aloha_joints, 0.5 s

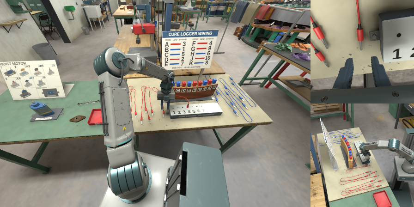R joints 60 43 -51 103 28 66 -47, -8 -444 85, -4 27 -96, -97 -23 -2, 30. Torso joints 529. Base. Head -77 47. Camera -59 72 680, 15 -66 -73, -97 -22 0
[1.047, 0.752, -0.898, 1.800, 0.496, 1.147, -0.814, 0.27, 0.529, 0.000, 0.000, 0.000, -1.344, 0.821]

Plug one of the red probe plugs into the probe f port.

[1.084, 0.917, -0.864, 1.616, 0.470, 1.308, -0.706, 0.27, 0.529, 0.000, 0.000, 0.000, -1.343, 0.821]
